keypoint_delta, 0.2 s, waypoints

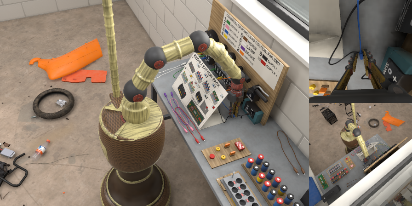R 518 1459 1310, 7 99 -14, 88 1 48, 21. Base. Camera 1483, 1 72 69, 100 -1 0

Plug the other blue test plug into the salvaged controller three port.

R501501500511499507487499493 B500500500
